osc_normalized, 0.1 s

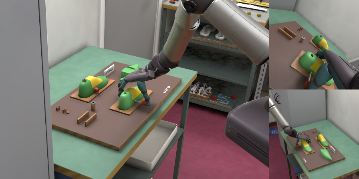R 593 196 50, 7 5 -100, 83 56 9, 96, tips 15 -23 119, 26 88 126, 1 89 125, -13 111 119, -28 108 100. Camera -505 904 784, 74 -48 -47, -52 -85 6

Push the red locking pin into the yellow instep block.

[0.011, 0.008, 0.000, 0.005, -0.006, 0.001, -0.64, 0.000, 0.000, 0.000, 0.000, 0.000, 0.000, 0.000, 0.000, 0.000, 0.000, 0.000, 0.000, 0.000, 0.000, 0.000]
